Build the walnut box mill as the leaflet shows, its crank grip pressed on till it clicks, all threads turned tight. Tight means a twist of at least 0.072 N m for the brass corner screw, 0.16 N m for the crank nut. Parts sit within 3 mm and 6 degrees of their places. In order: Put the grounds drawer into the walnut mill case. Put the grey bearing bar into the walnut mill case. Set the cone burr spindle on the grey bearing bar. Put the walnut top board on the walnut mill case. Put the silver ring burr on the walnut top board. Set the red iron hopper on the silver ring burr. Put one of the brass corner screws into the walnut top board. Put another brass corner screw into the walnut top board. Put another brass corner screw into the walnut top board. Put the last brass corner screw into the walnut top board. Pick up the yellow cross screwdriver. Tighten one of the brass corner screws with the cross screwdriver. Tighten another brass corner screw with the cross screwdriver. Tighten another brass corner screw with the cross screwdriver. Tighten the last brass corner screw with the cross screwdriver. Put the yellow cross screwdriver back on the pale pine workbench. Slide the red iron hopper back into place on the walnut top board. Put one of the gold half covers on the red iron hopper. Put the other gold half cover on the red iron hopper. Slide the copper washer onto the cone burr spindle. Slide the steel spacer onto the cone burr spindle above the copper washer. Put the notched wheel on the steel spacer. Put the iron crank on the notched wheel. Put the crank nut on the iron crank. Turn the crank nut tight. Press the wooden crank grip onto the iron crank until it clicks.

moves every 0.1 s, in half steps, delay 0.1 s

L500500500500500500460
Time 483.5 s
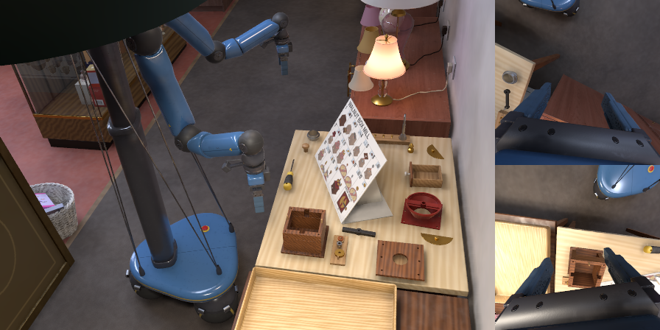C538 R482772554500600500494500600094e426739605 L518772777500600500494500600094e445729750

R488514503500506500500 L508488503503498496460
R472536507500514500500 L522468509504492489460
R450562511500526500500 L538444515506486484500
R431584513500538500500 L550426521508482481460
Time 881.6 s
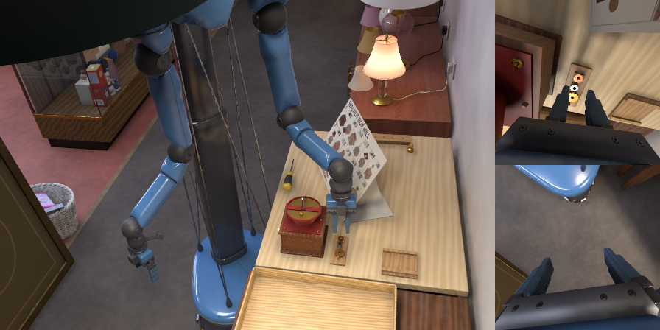C538 R370854558500600500570500428094e418750604 L549813549497598482598500482031e517746632

L498512502
L500502500500502500500
hold
hold
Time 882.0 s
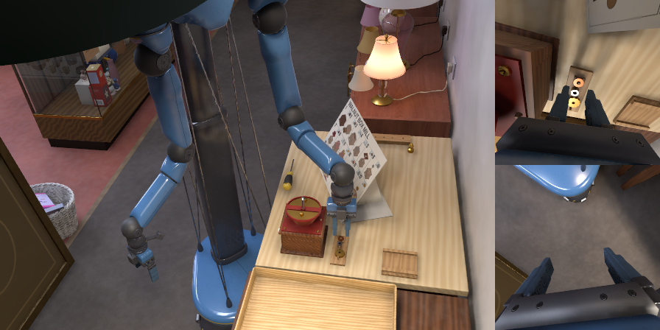C538 R370854558500600500570500428094e418750604 L549814550496598483598500480031e517746631

L500520500
L500536500
L500536500
L500526500
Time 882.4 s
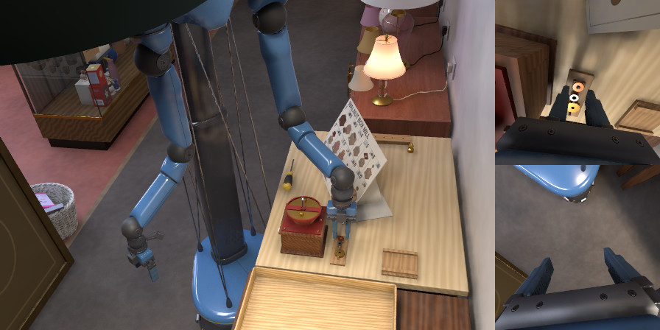C538 R370854558500600500570500428094e418750604 L549820549496598483598500480031e518745630

L500514502
hold
hold
L500502500500500500469
hold
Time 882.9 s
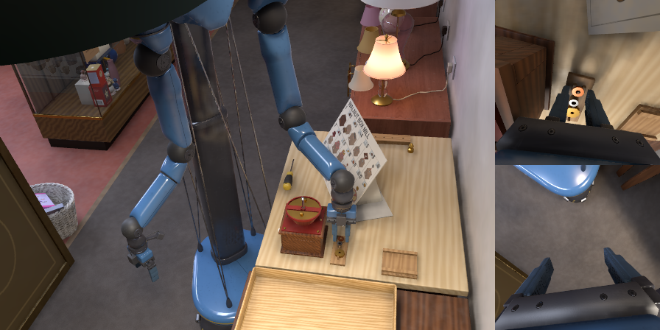C538 R370854558500600500570500428094e418750604 L549821550496598483598500480031e518745630

hold
hold
hold
hold
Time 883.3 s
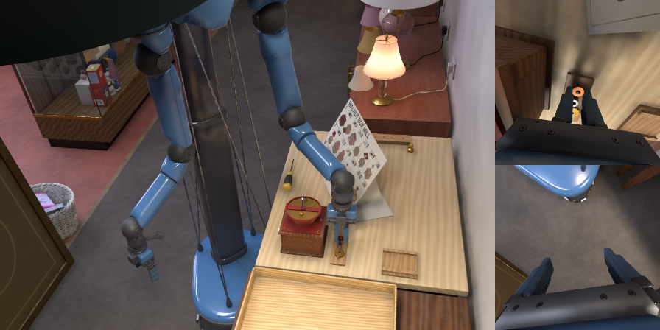C538 R370854558500600500570500428094e418750604 L549821550496598483598500480019e518745630

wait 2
L500490498
L502476494
L507462482
L508450468
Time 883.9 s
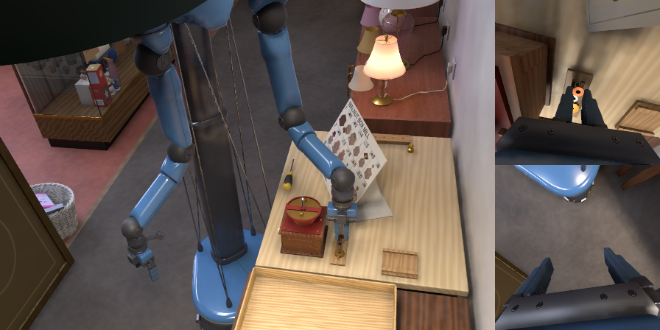C538 R370854558500600500570500428094e418750604 L550816548496598483598500480019e518745629

L502432456500498500500
L494418454498496500500
L478410461498496500500
L463410474498494500500
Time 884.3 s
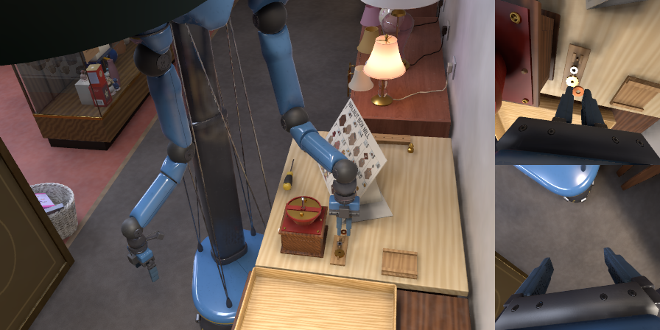C538 R370854558500600500570500428094e418750604 L549799539497598482598500482019e519743623

L451412486496492498500
L442416499498490500500
L437424515498488500500
L433432529498488500500
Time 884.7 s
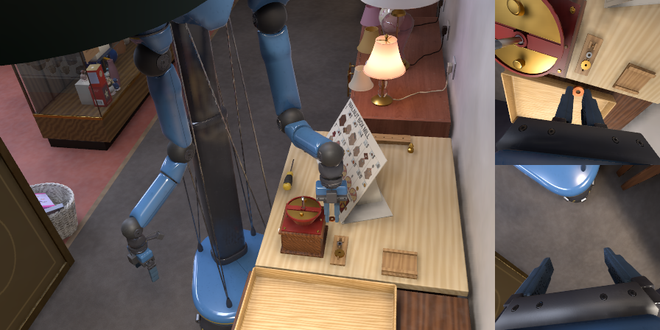C538 R370854558500600500570500428094e418750604 L536780538500598479599498490019e515744624

L430444545500488502500
L431458557502486504500
L443480565504488504500
L457500564506492502500
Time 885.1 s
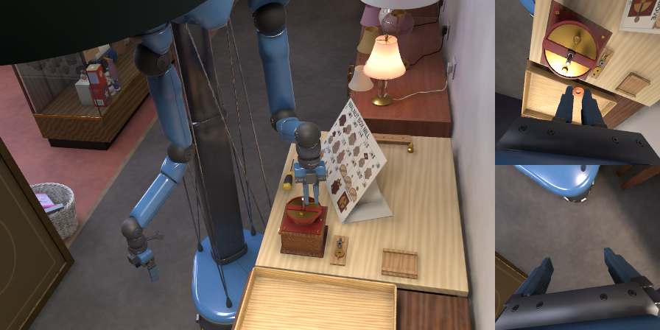C538 R370854558500600500570500428094e418750604 L522770550500598480600500500019e509747633

L476514543506496502500
L491522520
L498518506
hold
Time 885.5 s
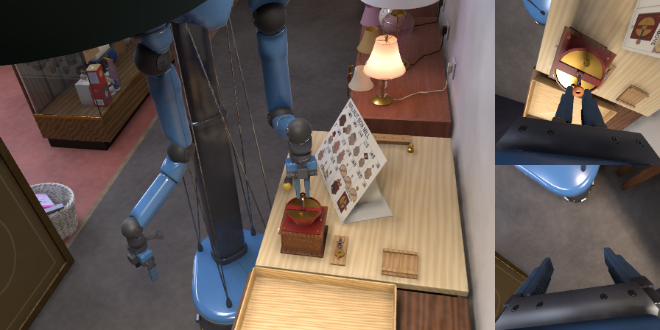C538 R370854558500600500570500428094e418750604 L519773556500598482600501501019e508748638

hold
hold
hold
L502504502502500500500
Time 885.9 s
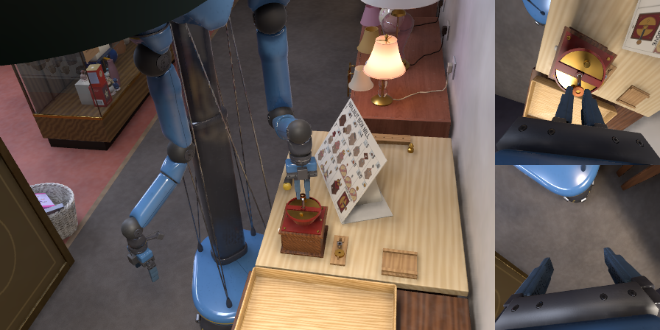C538 R370854558500600500570500428094e418750604 L519773556500598482600501501019e508748638

L502506502
L502508500
L500512500
L500512502
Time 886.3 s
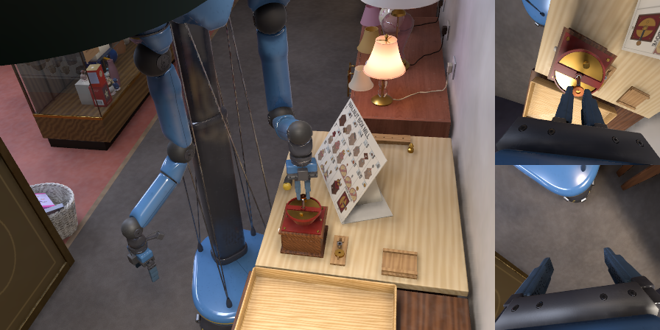C538 R370854558500600500570500428094e418750604 L519775556500599483600501501019e508748638

L500512502
L500512500
L500512500
L500512500
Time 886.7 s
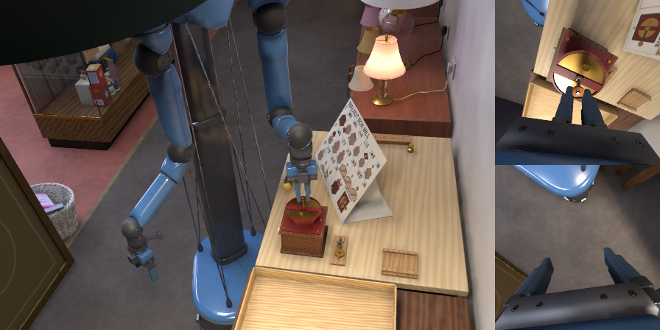C538 R370854558500600500570500428094e418750604 L519777556500599483600501501019e508748639

L500512500
L500512500
L500512500
L500512500
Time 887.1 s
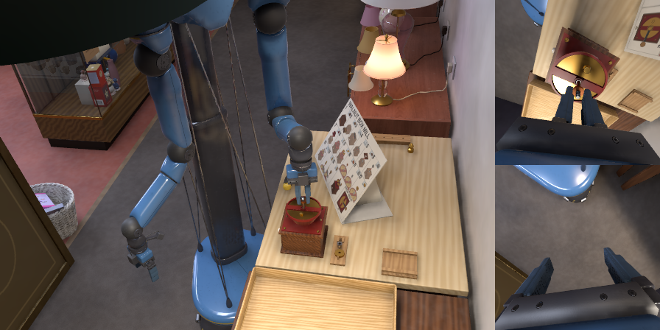C538 R370854558500600500570500428094e418750604 L519780556500599483600501501019e508749640

L500512500
L500514500
L500514500
L500512500
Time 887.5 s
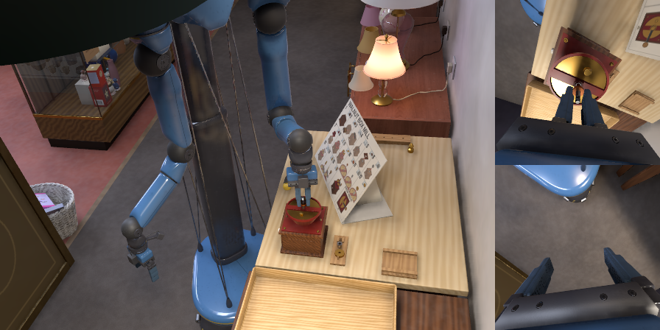C538 R370854558500600500570500428094e418750604 L519783556500599483600501501019e508749641

L500512500
L500512500
L500512500
L500512500
